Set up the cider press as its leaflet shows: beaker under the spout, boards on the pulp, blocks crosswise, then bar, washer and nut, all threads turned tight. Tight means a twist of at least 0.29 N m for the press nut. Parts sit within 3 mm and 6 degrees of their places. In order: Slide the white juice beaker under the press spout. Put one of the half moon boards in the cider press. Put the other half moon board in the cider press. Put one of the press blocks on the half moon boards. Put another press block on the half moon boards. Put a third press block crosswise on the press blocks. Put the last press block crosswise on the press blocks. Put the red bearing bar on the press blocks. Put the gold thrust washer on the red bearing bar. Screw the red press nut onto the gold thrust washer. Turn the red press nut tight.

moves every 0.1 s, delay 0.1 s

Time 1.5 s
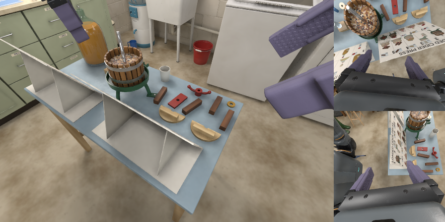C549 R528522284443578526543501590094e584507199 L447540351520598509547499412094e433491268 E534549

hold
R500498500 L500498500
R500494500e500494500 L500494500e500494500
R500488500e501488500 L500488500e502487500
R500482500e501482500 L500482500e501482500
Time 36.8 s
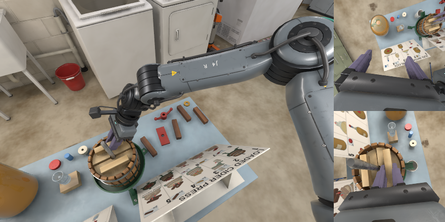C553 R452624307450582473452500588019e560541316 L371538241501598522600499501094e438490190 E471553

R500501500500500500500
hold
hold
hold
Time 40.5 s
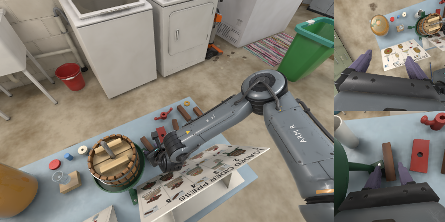C553 R481672324459576551578500563047e565573321 L371538241501598522600499501094e438490189 E471553

hold
R500500500500500500460
R500500500500500500460
R500500500500500500460
hold
R500500500500500500460
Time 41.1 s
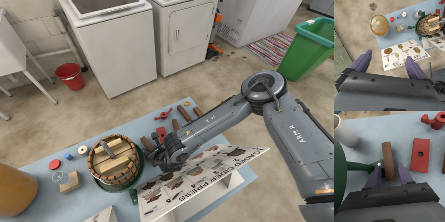C553 R482672324459576551578500563035e565573321 L371538241501598522600499501094e437490189 E471553

R500500500500500500472
hold
hold
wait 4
R500486500
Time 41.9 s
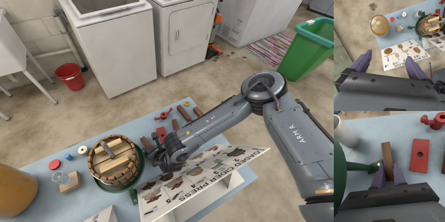C553 R482672324459576551578500562025e565573321 L371538241501598522600499501094e438490189 E471553

R499471500
R497461503e504476500
R497455505500501500500
R496451507500502500500
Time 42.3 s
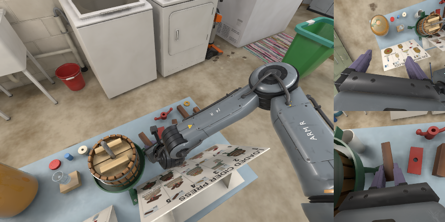C553 R481657325459576551578500562025e567564321 L371539241501598522600499501094e438490190 E471553

R496451508500502500500
R495450509500502500500e502469495
R494450509e501467493
R494450507500501500500
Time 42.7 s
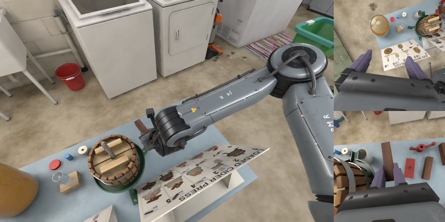C553 R479634329460576552580500560025e569550319 L371538241501598522600499501094e438490190 E471553

R493451506500502500500
R489451504500502500500
R484452500500502500500
R479455495500502500500e478470486
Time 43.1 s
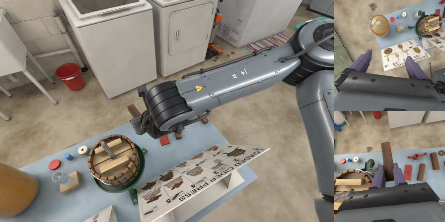C553 R474612330462576553581501558025e567539315 L371538241501598522600499501094e438490189 E471553

R473459489500502500500e472462480
R468465484501502500500e466464477
R466471480e463467473
R463478476500502500500e461475473
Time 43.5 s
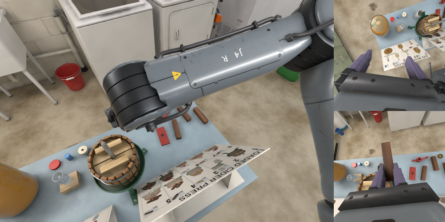C553 R461596323463576554583500556025e553523305 L371538241501598522600499501094e438490190 E471553

R461483474e458484474
R461488471500501500500e458483469
R462492469500502500500e459487467
R466499466e460495469
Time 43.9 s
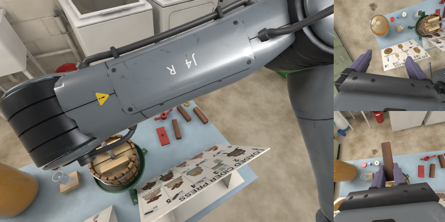C553 R443591310465576555585500553025e534516292 L371538241501598522600499501094e438490190 E471553

R472506462501502501500e465494466
R489518464501503501500e474497474
R507530468500502500500e484503488
R522535477499502500500
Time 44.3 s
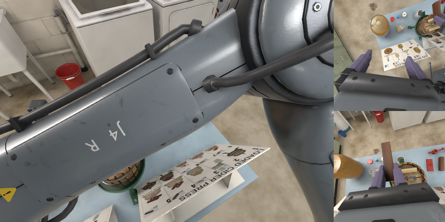C553 R438598295467575557586500550025e522516281 L371538241501598522600499501094e438490190 E471553

R528533485
R526527490500501499500
R519519494500501499500e499499497
R510510497e500496495
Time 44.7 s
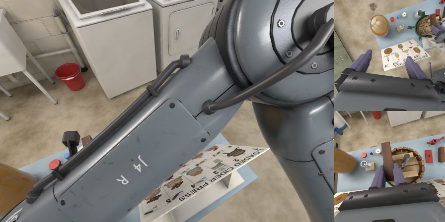C553 R449610290468576557587500548025e522517282 L371538241501598522600499501094e438490189 E471553

Re500498498
hold
hold
R504507502
R508514504
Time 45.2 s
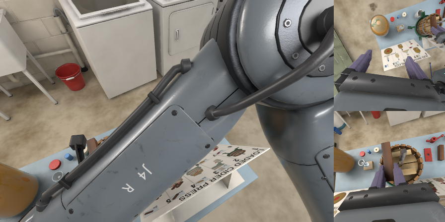C553 R450611289468576557588500548025e522517282 L371538241501598522600499501094e438490190 E471553

R506514504
R503511501500501500510
R501506500
hold
